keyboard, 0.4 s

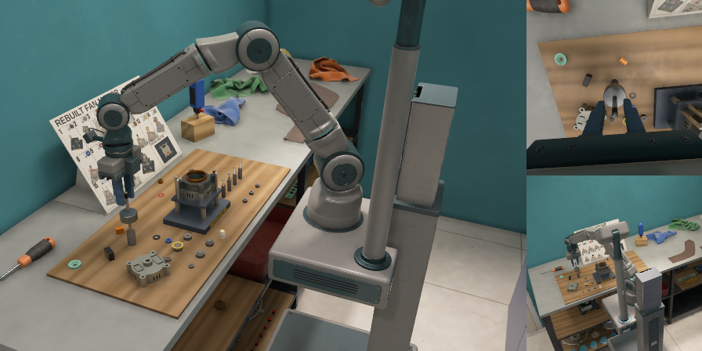R -325 674 1078, 1 100 -1, 38 0 92, 28. Base. Camera 827, 1 49 87, 100 -2 0

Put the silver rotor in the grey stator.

> w1 x28
